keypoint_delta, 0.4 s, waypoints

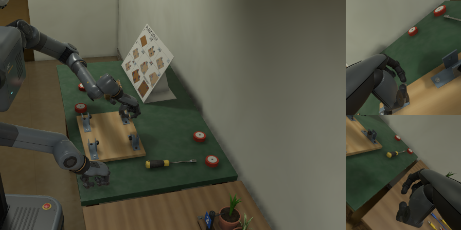R -173 1078 1042, 1 100 0, 86 0 51, 8, tips 17 29 107, 25 64 109, 6 44 75, -13 40 66. L -97 1142 1552, 1 100 0, -93 0 -36, 0, tips 17 -35 107, 25 -55 109, 6 -45 64, -14 -43 57. Base. Camera 2022, 5 58 81, 100 -9 0

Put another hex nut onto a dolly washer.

R500500500500500500500500500t500500500i500500500m500500500r500500500 L511528441503499497498499506t501496498i500504498m500500501r500500500 B500500500
